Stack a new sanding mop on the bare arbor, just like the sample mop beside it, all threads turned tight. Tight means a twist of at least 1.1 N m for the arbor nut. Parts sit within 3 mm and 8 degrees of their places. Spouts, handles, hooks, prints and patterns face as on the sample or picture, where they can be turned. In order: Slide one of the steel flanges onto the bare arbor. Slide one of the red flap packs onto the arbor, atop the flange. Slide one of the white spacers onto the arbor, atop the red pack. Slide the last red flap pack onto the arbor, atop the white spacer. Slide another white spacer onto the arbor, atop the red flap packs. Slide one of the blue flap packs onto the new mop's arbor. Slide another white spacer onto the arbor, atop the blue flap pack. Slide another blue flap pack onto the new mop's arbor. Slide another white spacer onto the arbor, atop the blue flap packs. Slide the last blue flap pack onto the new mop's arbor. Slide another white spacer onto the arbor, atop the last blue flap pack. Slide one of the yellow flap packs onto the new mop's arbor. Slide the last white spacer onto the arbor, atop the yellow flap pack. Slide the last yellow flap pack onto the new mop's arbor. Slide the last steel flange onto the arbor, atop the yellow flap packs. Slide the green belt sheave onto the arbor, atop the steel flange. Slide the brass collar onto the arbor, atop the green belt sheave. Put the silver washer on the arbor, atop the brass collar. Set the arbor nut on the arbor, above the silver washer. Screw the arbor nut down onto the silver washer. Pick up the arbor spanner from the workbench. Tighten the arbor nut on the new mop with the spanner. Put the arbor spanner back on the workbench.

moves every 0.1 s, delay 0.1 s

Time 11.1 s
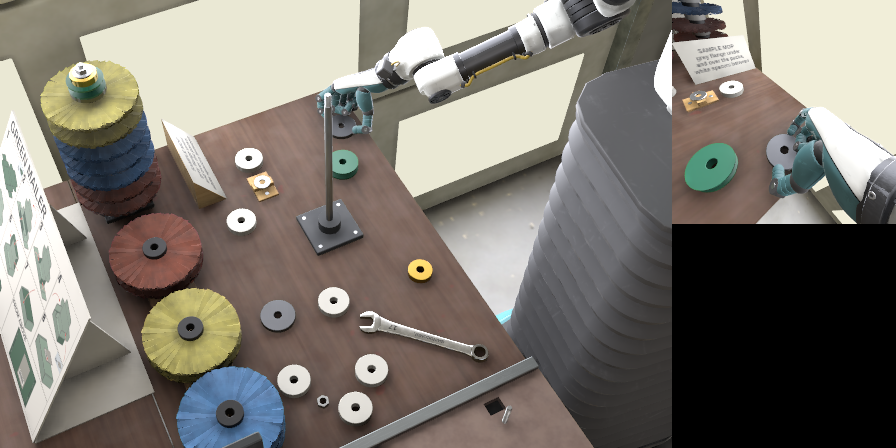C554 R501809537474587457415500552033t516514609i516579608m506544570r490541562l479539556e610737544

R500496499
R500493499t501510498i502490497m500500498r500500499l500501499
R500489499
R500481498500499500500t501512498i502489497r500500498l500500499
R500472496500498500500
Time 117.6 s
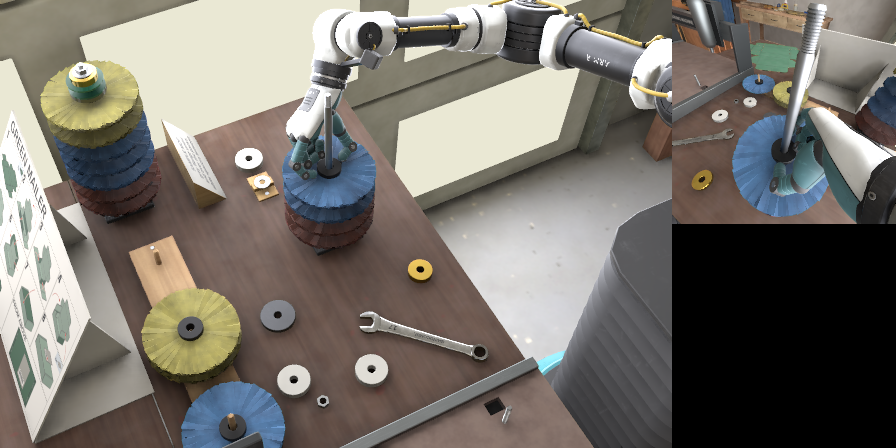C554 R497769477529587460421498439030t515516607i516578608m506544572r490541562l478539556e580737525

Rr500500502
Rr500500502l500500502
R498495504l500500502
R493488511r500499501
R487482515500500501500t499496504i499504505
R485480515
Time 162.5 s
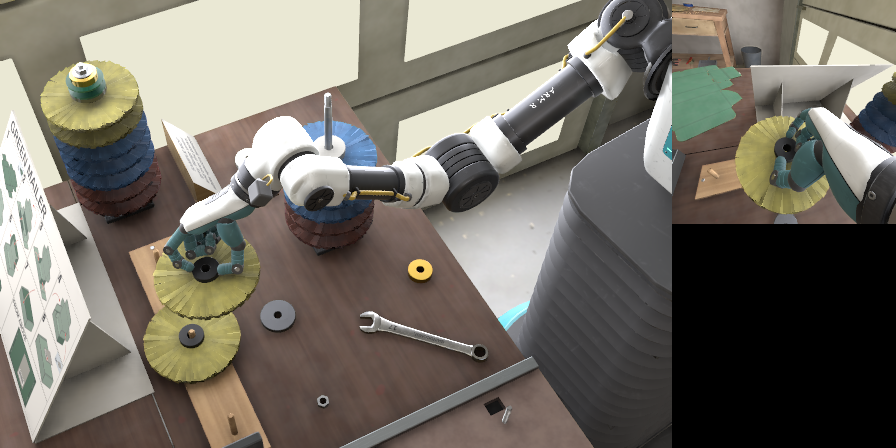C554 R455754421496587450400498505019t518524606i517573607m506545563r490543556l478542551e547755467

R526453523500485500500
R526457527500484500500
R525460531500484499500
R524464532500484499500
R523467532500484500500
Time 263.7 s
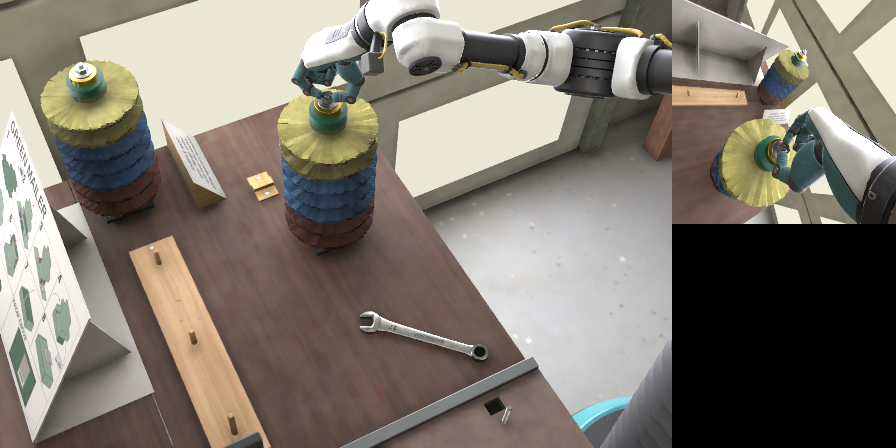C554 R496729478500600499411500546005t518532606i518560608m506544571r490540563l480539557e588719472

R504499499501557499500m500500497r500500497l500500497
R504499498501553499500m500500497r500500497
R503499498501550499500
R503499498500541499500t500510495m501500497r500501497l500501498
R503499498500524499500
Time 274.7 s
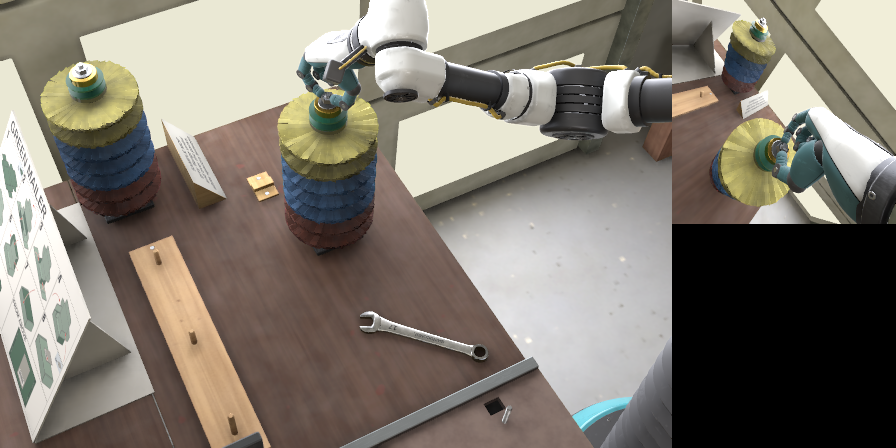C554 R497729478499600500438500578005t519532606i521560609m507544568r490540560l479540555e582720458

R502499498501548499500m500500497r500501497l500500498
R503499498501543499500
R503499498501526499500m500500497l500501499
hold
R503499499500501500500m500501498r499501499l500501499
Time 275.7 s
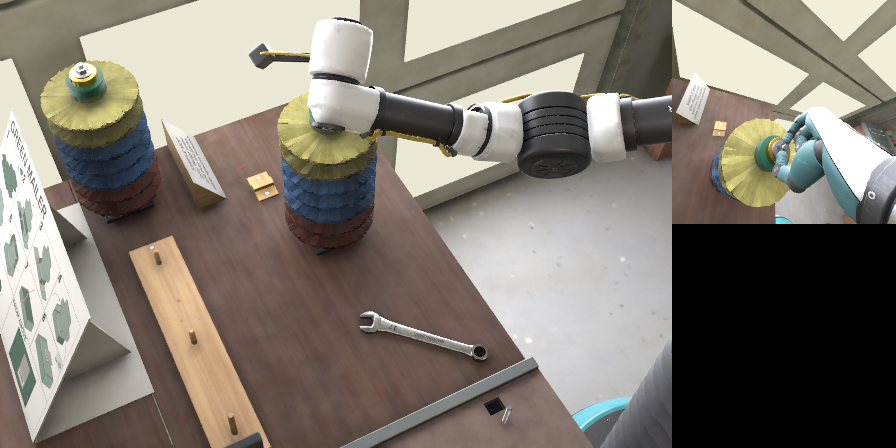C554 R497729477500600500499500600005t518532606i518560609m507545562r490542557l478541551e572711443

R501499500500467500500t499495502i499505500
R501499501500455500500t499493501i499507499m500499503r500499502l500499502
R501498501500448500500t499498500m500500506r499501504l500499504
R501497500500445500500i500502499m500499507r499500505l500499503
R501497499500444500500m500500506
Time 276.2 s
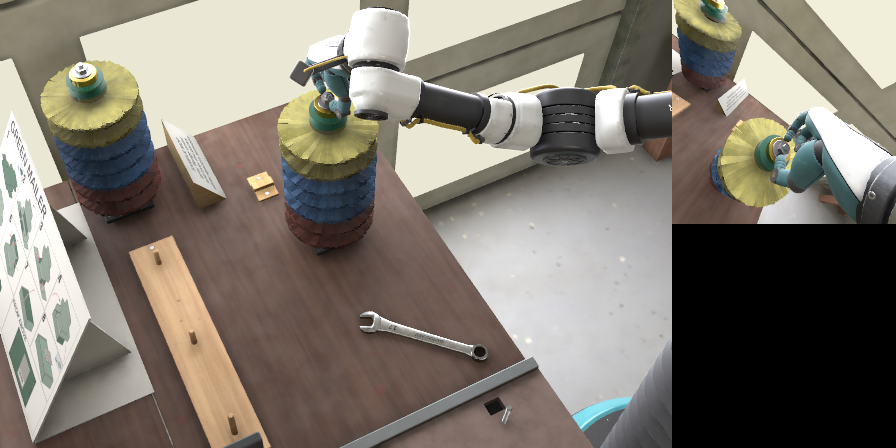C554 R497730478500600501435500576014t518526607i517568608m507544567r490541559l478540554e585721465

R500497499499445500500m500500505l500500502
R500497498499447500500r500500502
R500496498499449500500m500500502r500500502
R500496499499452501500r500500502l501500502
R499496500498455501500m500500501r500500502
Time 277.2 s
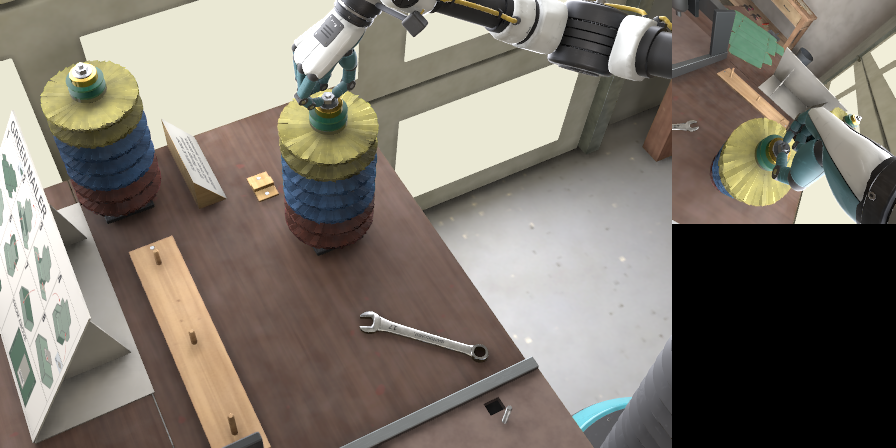C554 R496729477500600500418500443007t517531607i518562608m507543574r490540566l479539559e590706485

R503498500500531500500i501494500
R503498500500539500500t501502499i501497498
R503499500500545500500t501507497i502493495m500500497r500500497l500501498
R503499501500550500500t501512495i502489492l501500497
R503498500500554500500m500500497r500500497
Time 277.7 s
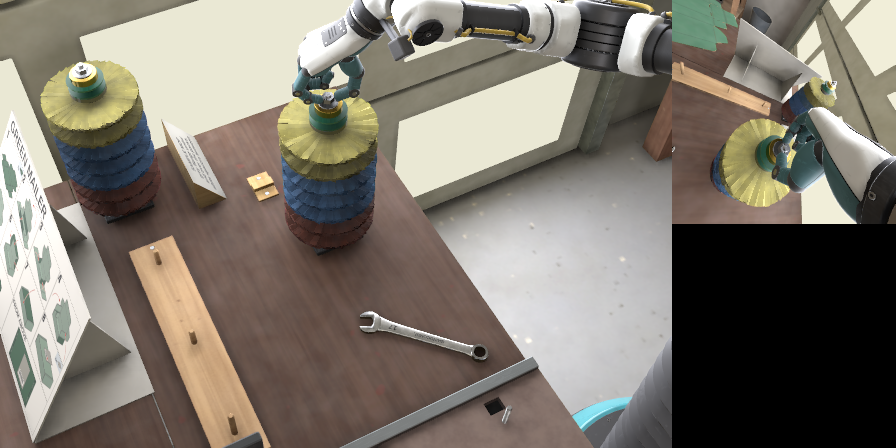C554 R496729478500600500400500502006t518531606i519561609m507543573r490540565l479539558e595712486

R503498500500555500500i502487493m500500497r500500497l501501498
R503498500501555500500m500500497r500500497l501501498
R503498499501557500500m500500497l500500498
R503498498501555500500m500500497r500500497l500500498
R503499498500552500500
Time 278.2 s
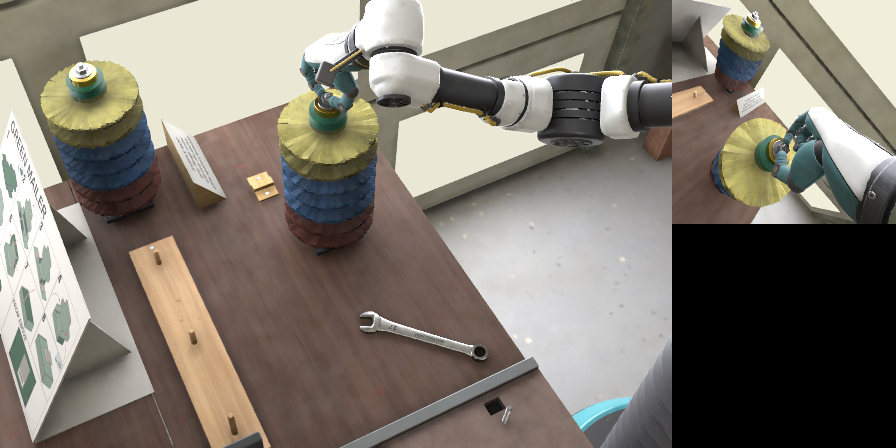C554 R497729478499600500446500584005t519532606i518560609m507543568r490540561l479540555e580720455

R503498498500547499500i502488493m500500497r500501497l500501498
R503498498501532499500
Rm500500497r500501498l500501498
R503498499500503500500
hold
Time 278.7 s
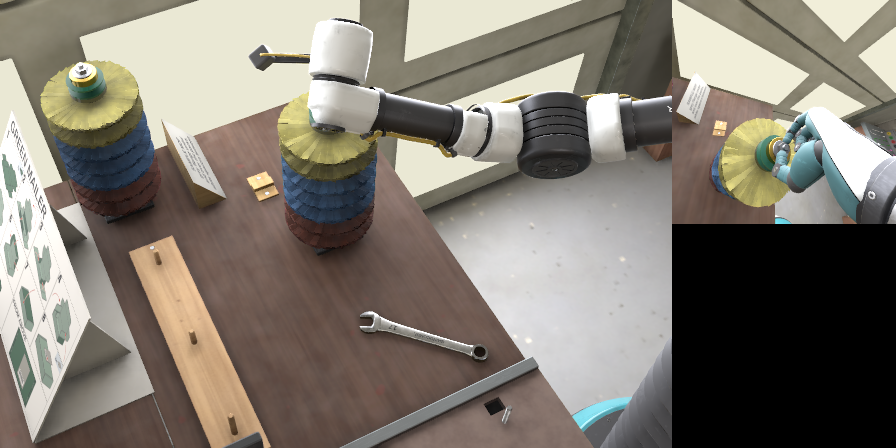C554 R497729477500600501499499600005t519532606i518560609m507543565r490541557l478541552e572711443

Rm500501499r500501499l500501499
R502498499500498500500t499506497i501492496
R502498499500496500500t500501500i500499500m500500501r500500501l500500501
R502498499500488500500t500498500i500502500m500499501r500499501l500499501
R502498500500472500500t500496501i500504500
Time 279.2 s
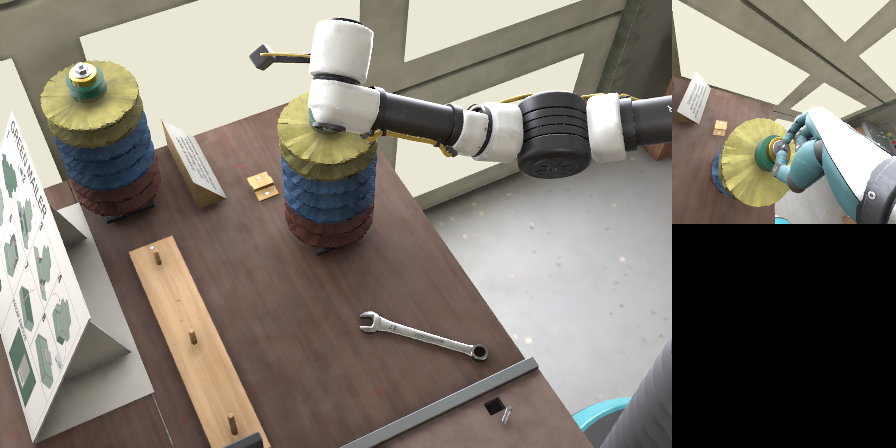C554 R497729477500600500497500600005t519532606i518560609m507544563r490542556l478542551e573711443

R501499501500458500500t499494500i499507499m500500502r500500501l500499501
R501498502500449501500t499496500m500500505r500498503l501499504
R501498501500445501500t499499500i500503499m500500506r500499506
R501497500500444500500i500500499m500500506
R500497499500445500500m500500505l500500502
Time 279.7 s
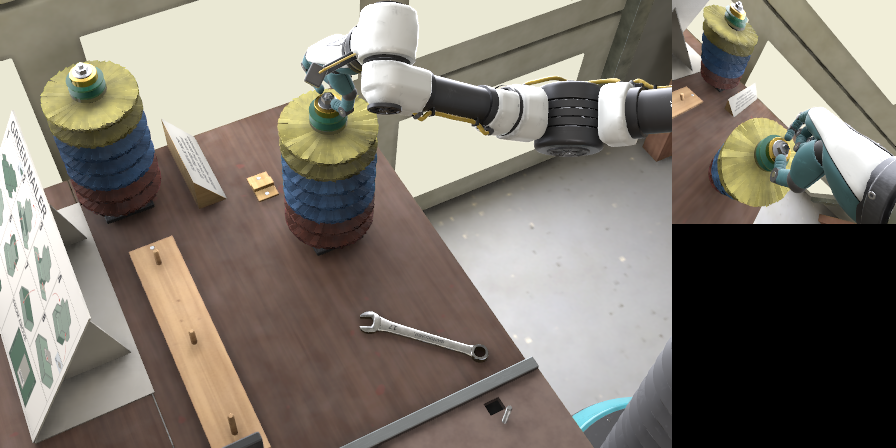C554 R497730478500600501425499566013t518527606i517568608m507543569r491539562l479540555e588720470

R500497498499446500500t499500500i500499500m500500504r500500502l500500502
R500497498499447500500r500500502
R500496499498451500500l500500502
R499496499498455501500r500500502
R499497500499458501500t500504500i500495500l501499502
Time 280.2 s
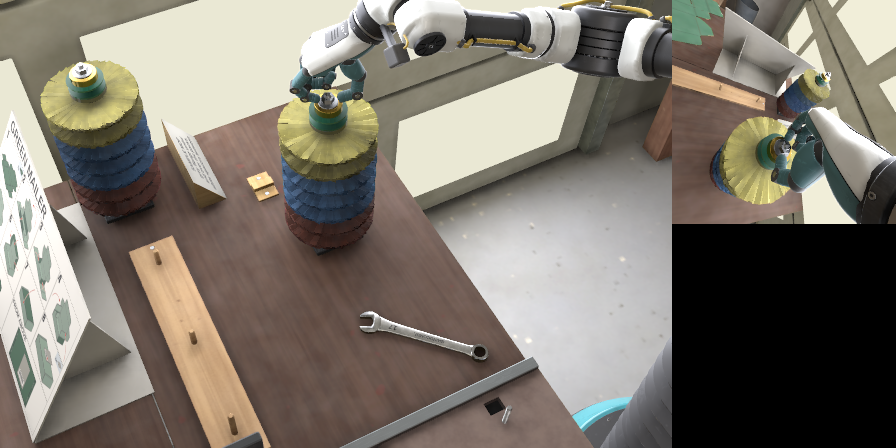C554 R497730478501600501402501479013t517527607i517567608m507543574r490540565l478540558e595707489

R499498499500467501500t500505500
R500498498500478500500i500495500
R501498499500496500500i500495500
R502498500500513500500t500497500i501495500
R503498501500528500500i501495500
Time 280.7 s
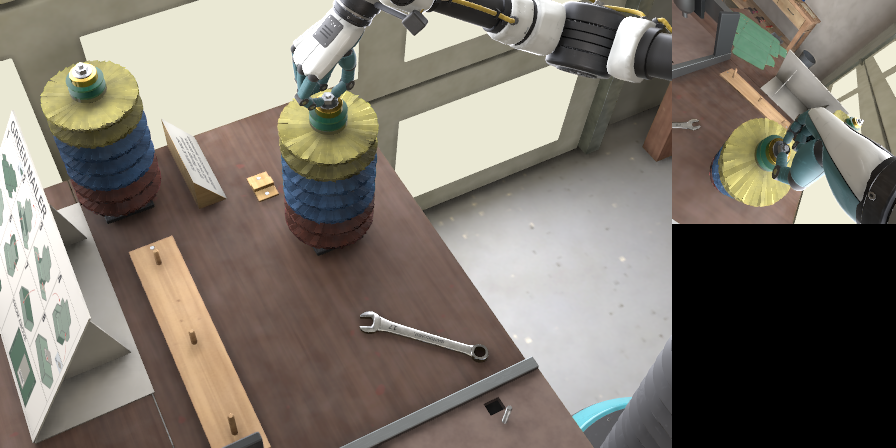C554 R496729477500600500416500445006t517531607i518561608m507543574r491540566l479539560e591706486

R503498500500537500500t501502498i501497498r500501499l500500499
R503499500500543500500t501508496i501493495m500500497r500500497l500500498
R503499500500548501500t501512495i502489493l500500497
R503498500500551501500t501509496m500500497r500500497
R503498500500554500500t500509496i502487493m500500497r500500497l501500497
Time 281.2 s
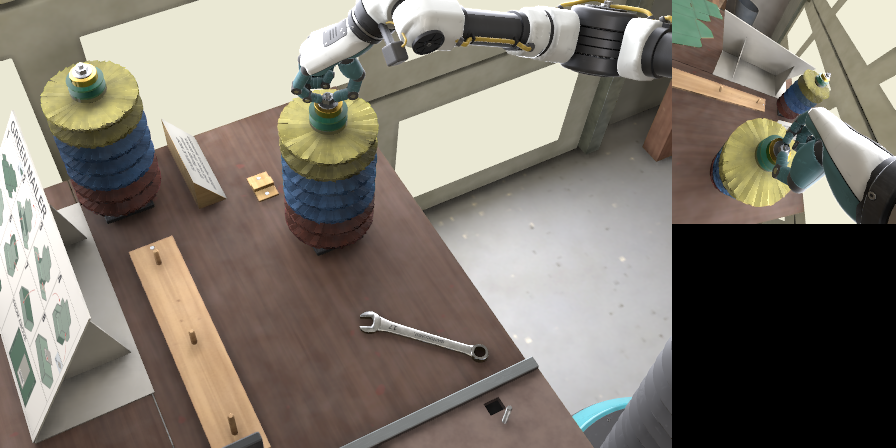C554 R496729478500600500401500513005t518532605i518560608m507543571r491540564l479539557e594714483

R503498500500555500500t500509497i502487493m500500497
R503499500500557500500m500500497r499500497l501501498
R503499499500558499500m500500497r499500497l500500498
R503499498501554499500
R503499498501549499500t499509495m500500497r500501497l500500498
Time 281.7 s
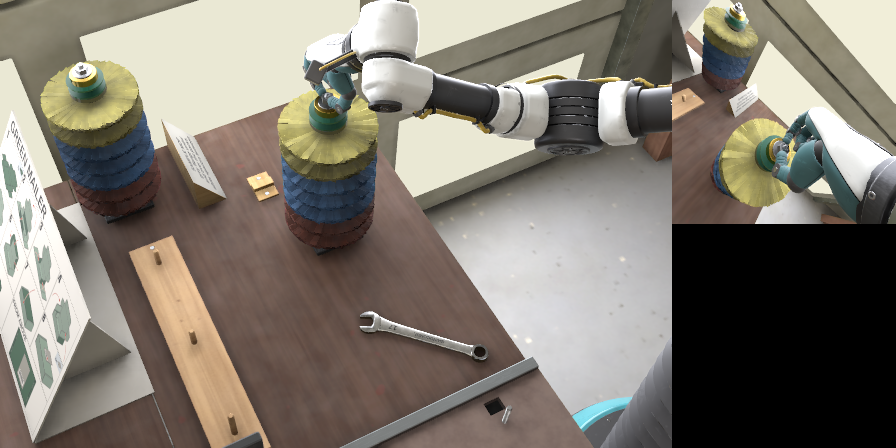C554 R497729478500600499457501590005t519532606i518560609m507543567r490540560l479539554e578718452

R503499498501538500500
R503498498501521500500
Rm500501498r500501499l500501499
hold
hold
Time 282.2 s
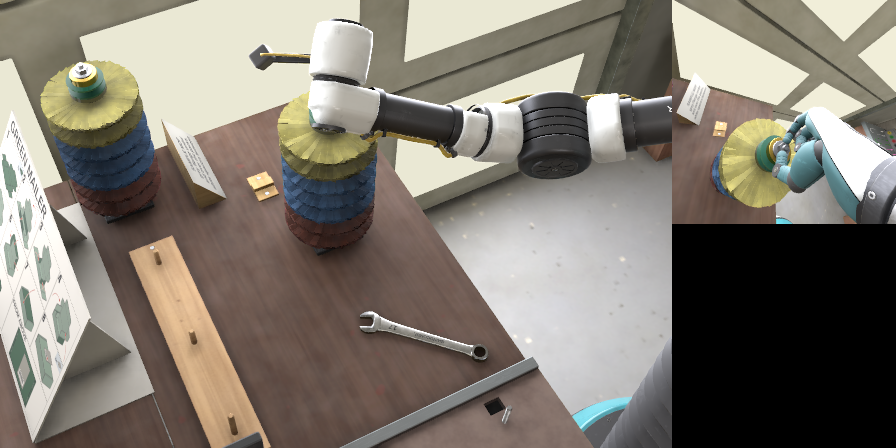C554 R497729477499600501499499600005t518532606i518560609m507544564r490541557l479540552e573711443

R503499499500497499500t500505497i502493496
R503499499500492499500t500501500i500499500m500499501
R502499500499476500500t500498500i500502500l500499500
R501499500499461500500t499495501i499504500
R501498501500453500500t499493501i499507499m500500502r500500502l500500502
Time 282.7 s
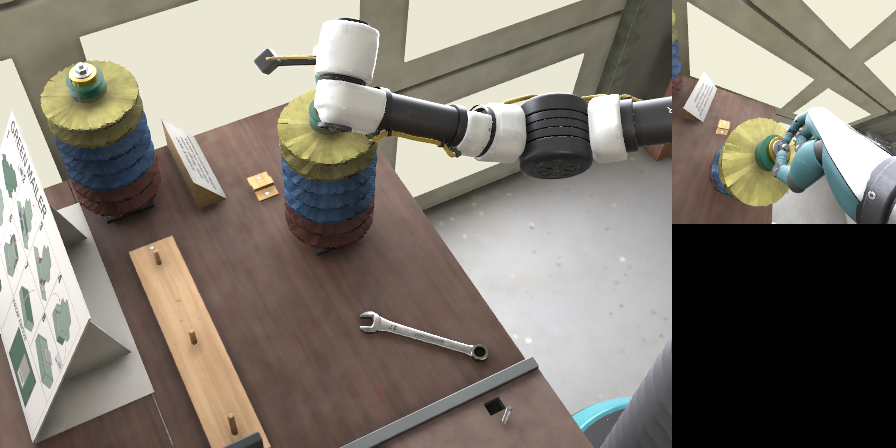C554 R497729477500600500485500599005t519532606i518561609m507544564r490541557l478540552e575714446

R501498501500451500500i499506499m500500506r500499504l501499504
R501498500500451501500t499499500i499503499l501499503
R500497499500452501500i500500499m499500506r500499506l501499505
R500496499499451500500m499500505
R500497499499452500500i500499500r500501503
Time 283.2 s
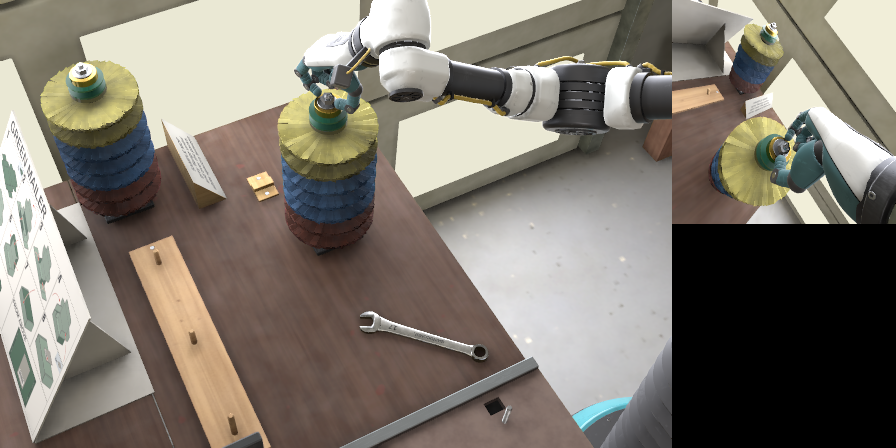C554 R497730478500600501411500545014t517527607i517567608m506543571r490540563l479539557e591718478

R500497499499453500500r500500502
R500497499499454501500l500500501
R499496500499455501500
R499497501499457500500t500501500i500498500m500500501
R499497499499464500500t500505500i501495500
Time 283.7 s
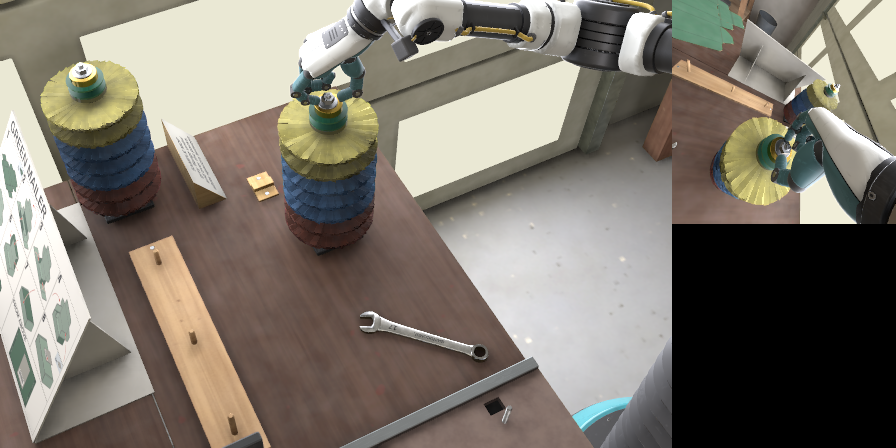C554 R497730478500600501404501472013t517527607i517567608m506543573r491540565l479539559e595707489

R500498498499474501500i501495500
R502498498500490501500i501495500
R502498500500508500500t500498500i500495500m500501500
R503498501500524500500i500495500
R503498500500535500500t500498499i500499499
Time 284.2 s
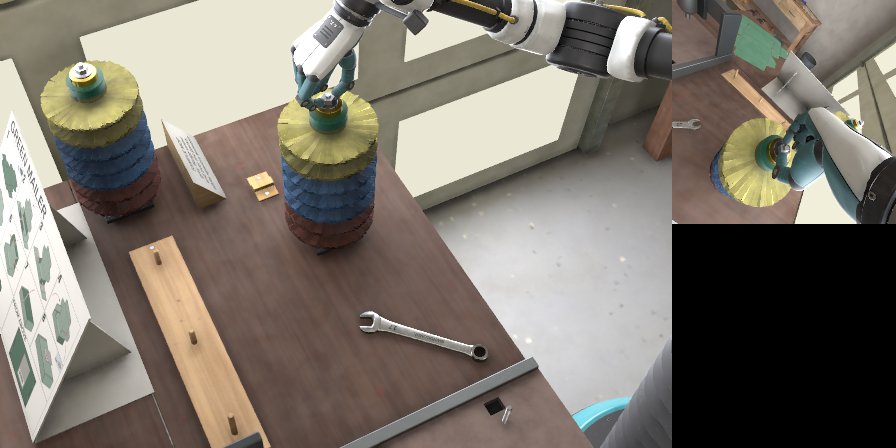C554 R496730478500600500415500447007t517530607i518561608m506543574r490540566l479539559e592706487

R503498500500542500500t501504498i501496497m500500499r500501499l500500499
R503499500500546500500t501509496i502491494m500500497r500500497l500500498
R503498500500548501500t501511496i502488494l501500497
R503498499500549500500m500500497r500500497l501501497
R503498499500549500500i502488494m500500497r500500497
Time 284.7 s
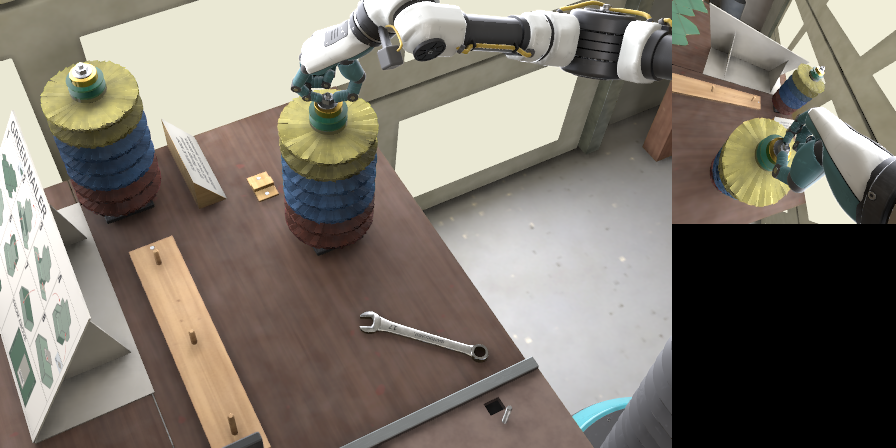C554 R496730478500600500401500512005t518532605i518561608m506544571r491540563l479539557e595712486

R503498499500549500500t500509496m500500497l501501498
R503499499501550500500m500500497r500500497l500500498
R503499499501549499500m500500497l500500498
R503499498500548499500
R503499498500548499500i503488493m500500497r499501498l500501498
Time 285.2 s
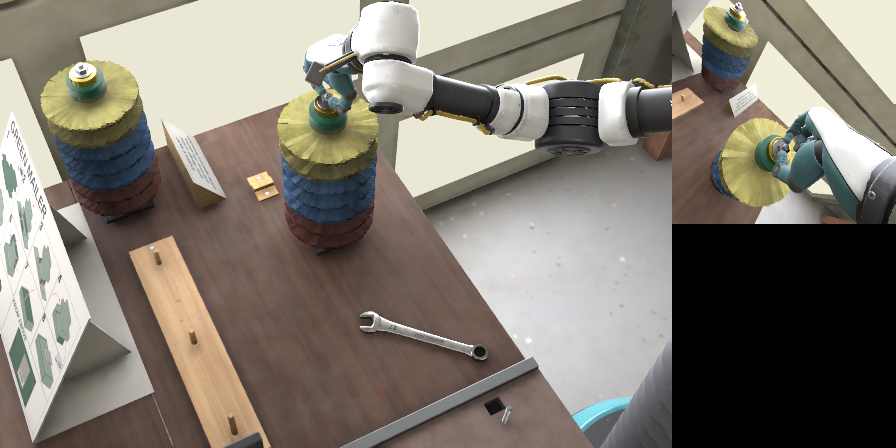C554 R497730478499600500454500589005t518533606i518560609m506544567r491540559l479540554e579719453

R503499498500541499500
R502498498501524499500
R502498499m500501498r500501499l500501499
R502498499500501500500t500506497i500490494r500501499l500501499
Rt500503499i499493496
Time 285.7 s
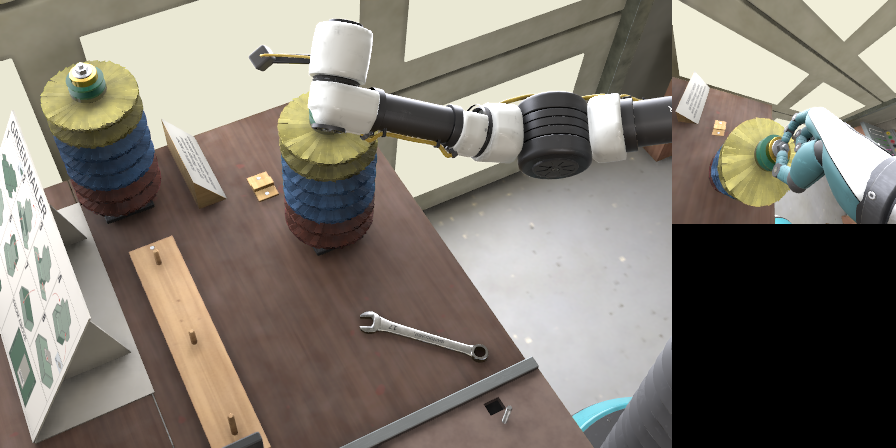C554 R497729477500600501499499600005t518533606i521560609m506544564r490541557l479541552e572711443

Rt499502499i499494496r500501499
R502498499500498500500t499501500i500497499
R502499499500495501500t500499500i501500500r500500501
R502499500500482501500t500497500i501502500r500499501
R501499500500465500500t500495500i501505500
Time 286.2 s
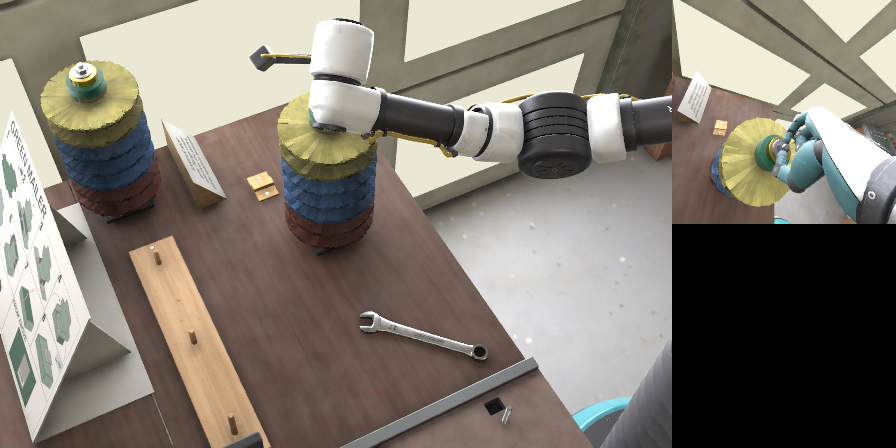C554 R497730477500600500494500600006t518532606i519561609m506545563r490542557l478542551e574714445

R501498501500454500500t499494501i500506499m500499504r500500502l500498502
R501497501500451500500t499497500i499505499m500498507r500500504l501497503
R501497501500450500500i498503499m500499509r500499503l500498505
R500497500500450500500t500501500i498500500r500499506
R500497499499449500500t500501500i499499500m500501505l500500503
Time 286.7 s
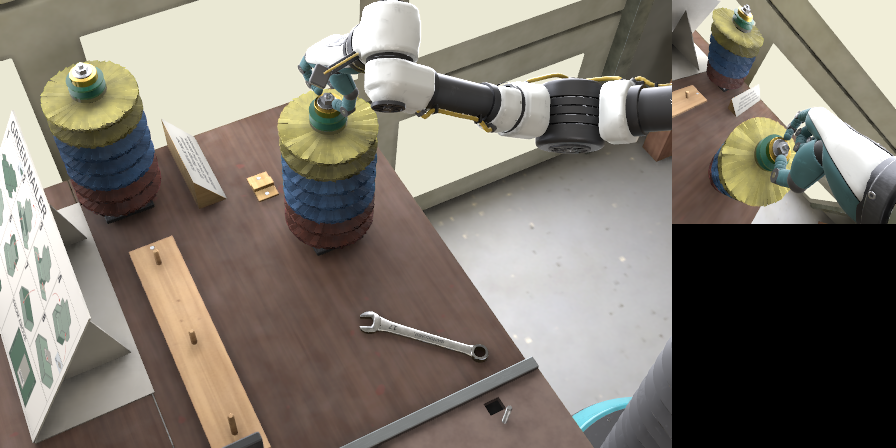C554 R497730478500600501422500563014t517527606i518568608m506543570r490541561l478539555e588720471

R501497498499450500500r500500504
R501497499499451501500l501500502
R500497499499454501500r500500501
R499497500499457500500r500500501l500500502
R499497499499458500500
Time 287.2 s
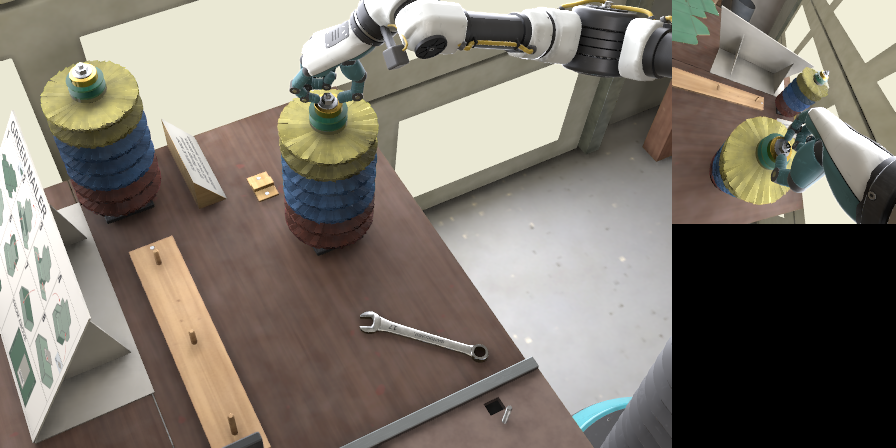C554 R497730478500600501401501490013t518528606i518567608m506544574r490540565l479539558e596709489

R499498499499459500500t500504500i500495500l500500501
R500498499499467501500
R501498498499477501500t500504500i500495500
R502498499500491500500i501495500
R502498499501503500500t500497500i501495500
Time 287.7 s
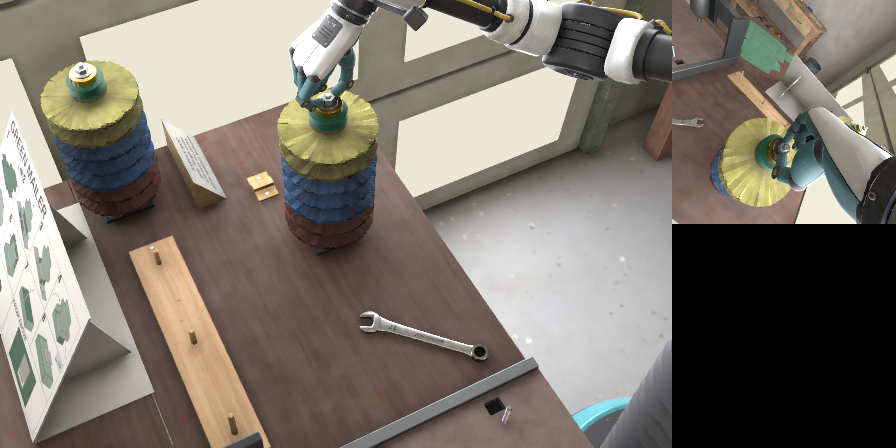C554 R496730477500600499427499432007t518531607i518562608m506544574r490540566l479539559e587705481

R502498500501513500500i501497500
R503498500500520500500t500502499i500497498m500500499r500500499
R503498501500529500500t501508497i501494496m500500497r500500497l500500498
R503498501500536500500t501512495i502490494l501500497
R503498500500542501500t501509496m500500497r500500497
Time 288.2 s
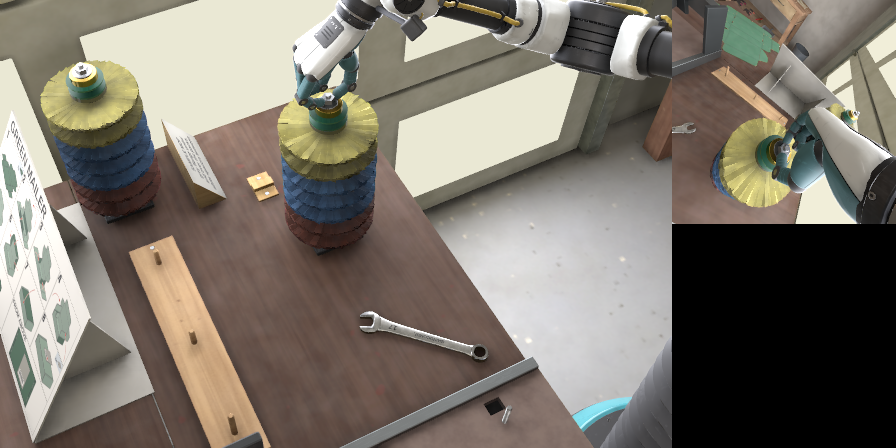C554 R496730478500600500408501460005t518532606i518560608m506544572r490540564l479539558e594707488

R503498500500545501500t501510496i502488494m500500497r500500497l501501497
R503498499500548500500m500500497
R503498499500549500500m500500497r500500497l500500498
R503499499500550500500m500500497r500500497l500500498
R503499499500551500500
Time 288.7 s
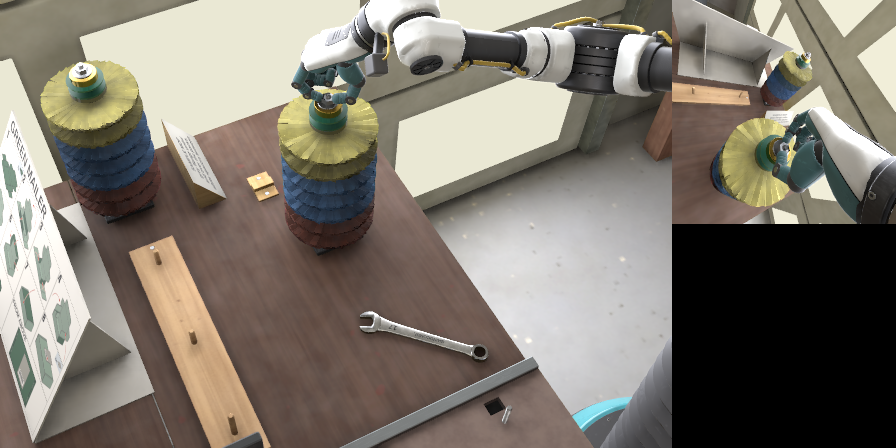C554 R496730478500600500405500532005t518533606i519560609m506544568r490540561l479540555e593716481

R503498498500542499500m500500497r500501497l500501498
R503498498501523499500
hold
Rm500501498r499501499l500501499
hold
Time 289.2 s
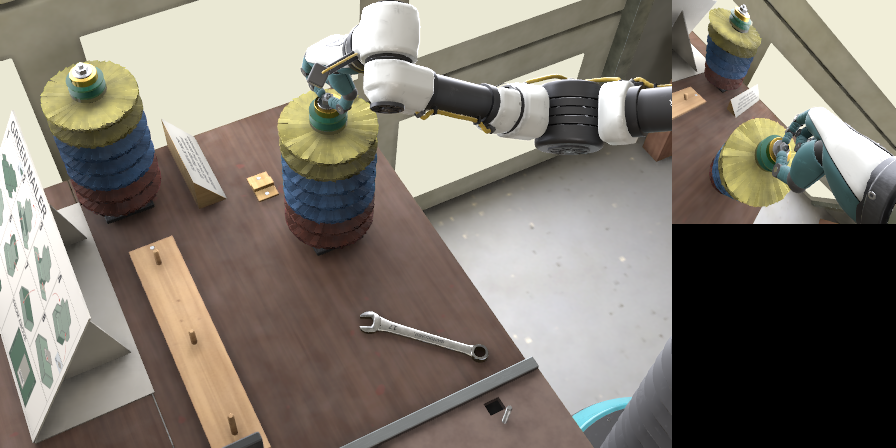C554 R497730478499600500437499578005t518533606i519560609m506544564r491541557l479540552e583721461

Rt500507496i501490494
R502498499500497500500t500503499i500496498m500500501r501500500
R502498499500492500500t500499500i500501500m500499501l500499501
R502499500500478500500t500496501i500503500
R501499500500463500500t500494501i500505500
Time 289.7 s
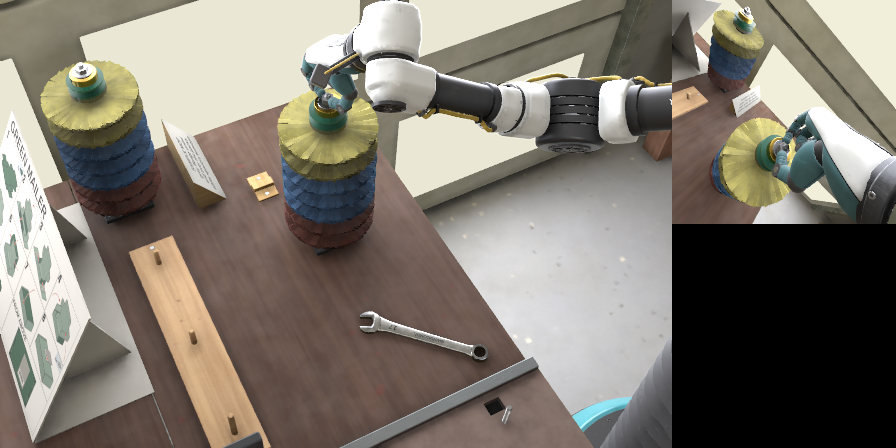C554 R497730478500600500431499572006t519532606i518561609m506544564r491541557l478541552e586721466

R501498500500455500500t499494500i499506499m500499504r500498503l501499502
R501497499500452500500t499498499i499506499m500500506r499499506l501498503
R500497499499452500500i499503499m500499507l501499505
R500497498499453500500t500505500i500495500m500500507r499500507l500500506
R500497498499463500500t500505500i500495500
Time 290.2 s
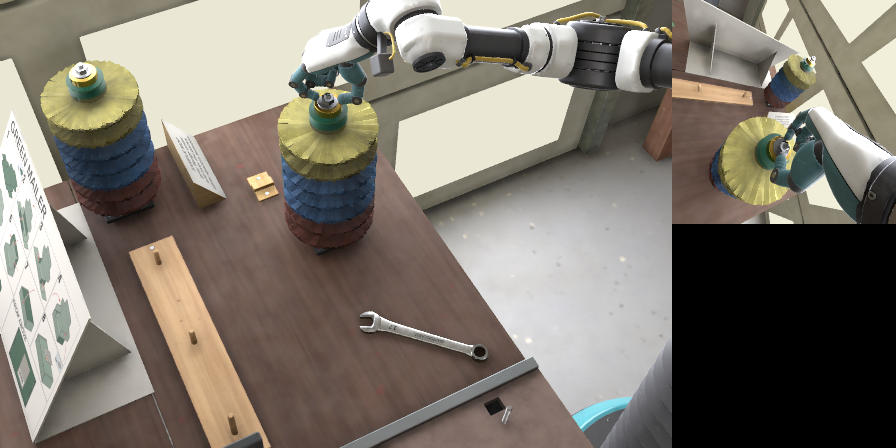C554 R497730478500600501400500501014t518527606i517568608m506543570r490540562l479539556e596709489

R500497498499475501500i500495500r500500503
R500498499499490501500i501495500
R501498500500503501500i501495500
R502498500500513500500t500497500i501495500
R502498500500520500500t500500499i500497498r500500499l500500499
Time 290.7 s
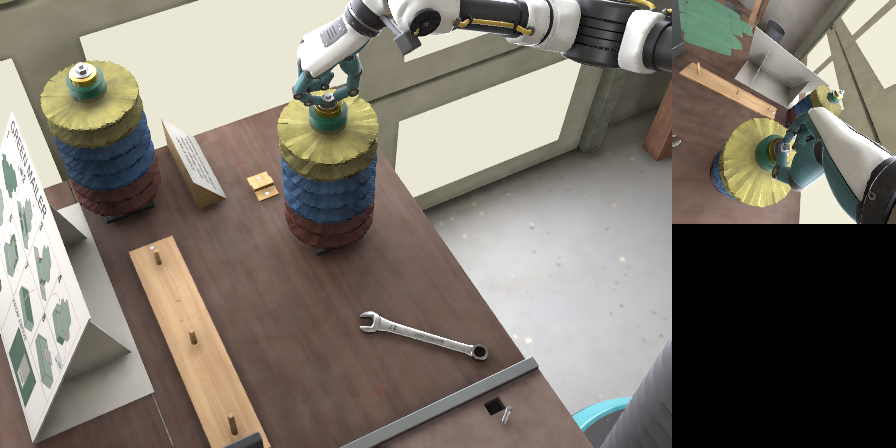C554 R496730478499600500403500477006t518531606i518561609m506543574r490540566l479539560e596707490

R502499500500531500500t500505497i501494495m500500497r500500497l500500497
R503499499500542500500t501510496i502490494l501500497
R503498499500549500500m500500497r500500497
R503498499500550500500t501509497i502488495m500500497r500500497l501501498
R503498498500551500500m500500497l501500498
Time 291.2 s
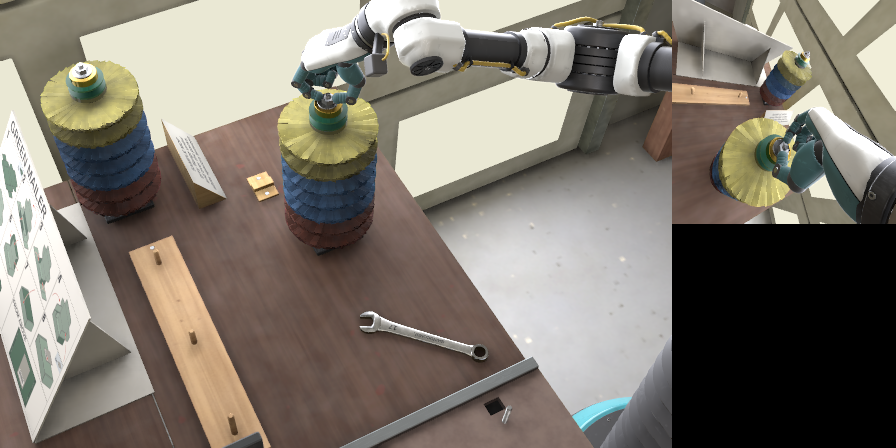C554 R497730478500600499409500541005t518532606i519560608m506543571r490540563l479539557e590719475

R503498498501551499500t500510496i501488494m500500497r500500497l500500498
R503499498501550499500m500500497r500500497l500500498
R503499498500548500500
R503499498500533500500m500500497r500501497l500501498
hold
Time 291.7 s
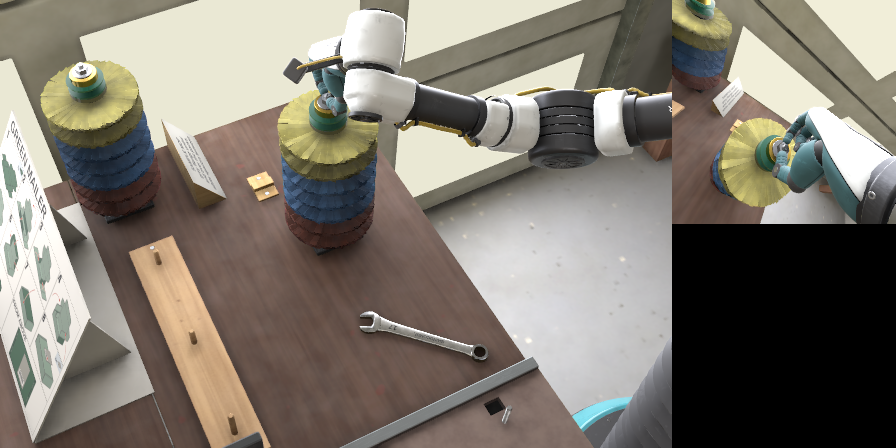C554 R497730478499600499472500596004t518532606i518560609m506543566r490540559l479540554e576716449

hold
Rt500510495m500501498r500501499l500501498
hold
R502499498500499500500t500506497i501493496m500500499l500500499
R502499499500496500500t500501500i500499500m500499501r500499500l500499501
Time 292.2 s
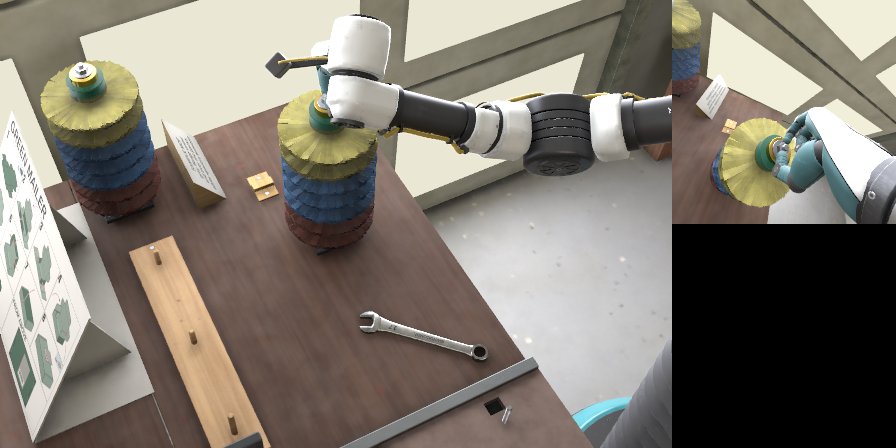C554 R497730478499600500478500597005t518532606i518560609m506544563r490541557l478541551e576716448

R502499499500484500500t500498500i500502500
R501499500500465500500t500495501i500504500
R501499501500450500500t499493501i499507499m500500503r500500502l501500502
R501498501500444500500t499495500m500500506r500499502l501498503
R500497500500443500500t499499499i499505499m500500506r500501505l501499505
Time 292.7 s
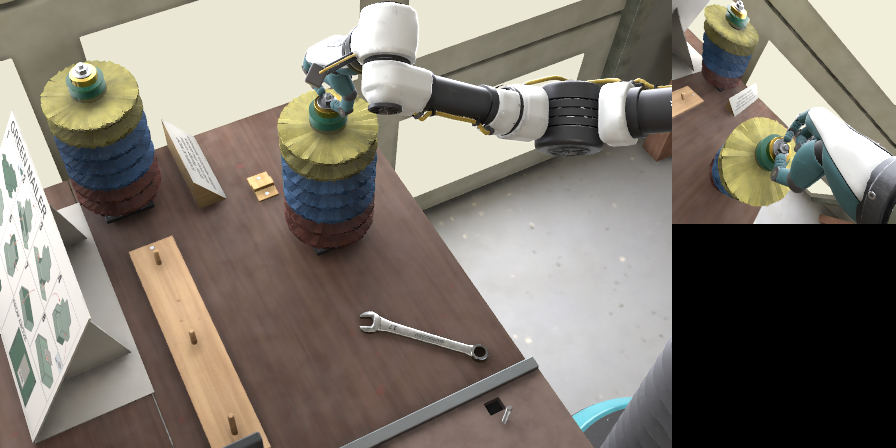C554 R497730478500600500431500572012t518527607i517565608m506543566r491540558l478540553e583721461

R500497498500444500500m500500506r500500504
R500497497499447500500i500499500m500500504r500500503l500500503
R500496498499451501500t500501500r499500502l500500502
R499496499499455501500i500498500m500501502r499500502l500500502
R499497500499457501500
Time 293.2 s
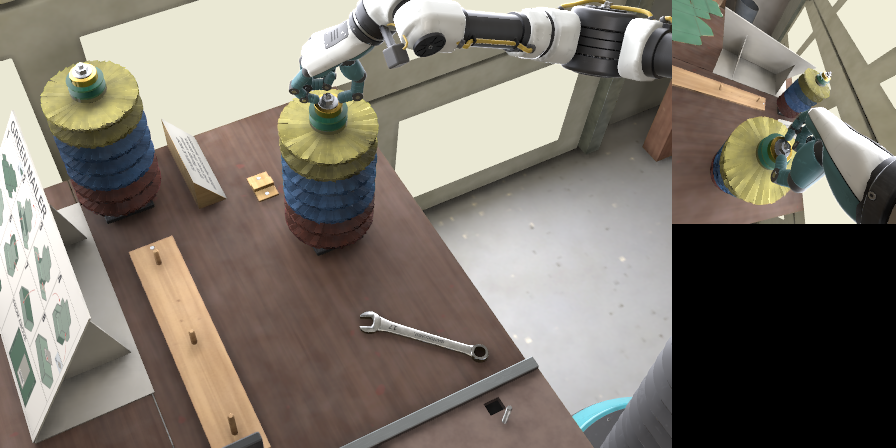C554 R497730478500600501402501480013t517527606i517567608m506543573r490540563l479539558e596708489

R499498500499458500500r500500502
R500498499499459500500t500504500i501495500r500500502
R501497497500467501500
R501498497500478501500t500504500i501495500
R502498499501493500500i500495500
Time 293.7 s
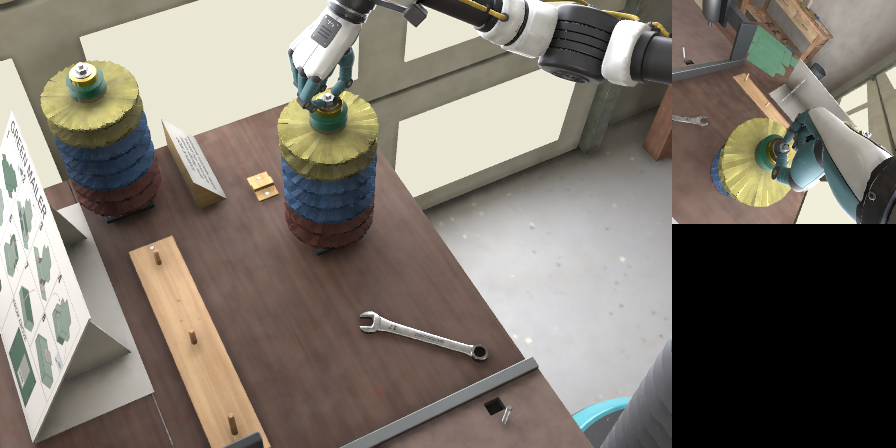C554 R496730477500600500430500429008t518530606i518563608m506544574r490540566l479539559e586705481

R503498499500504500500t500497500i500495500
R503498500500514500500i500495500
R503498501500521500500t500501499i500498499
R503498501501530500500t500507498i501495497m500500497r500500498l500500498
R503498501500537500500t501511496i502491494r500500497l501500497
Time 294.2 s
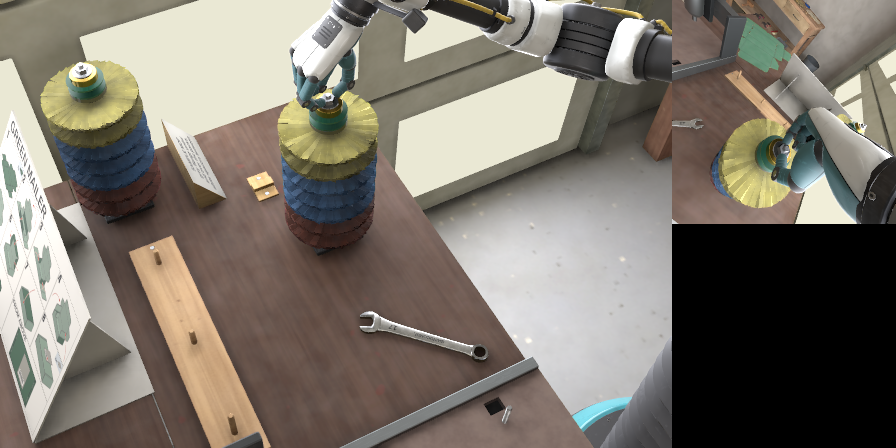C554 R496730477500600500415501447007t517530606i518560608m506544574r490540566l479539559e591706485

R503498501500542501500t501510496i502490494m500500497
R503498500500544501500t501510496i502488494m500500497r500500497l501501497
R503498500500546500500m500500497r500500497
R503498500500549500500i502487493m500500497l500500498
R503499500500550500500i503487493m500500497r500500497l500500498
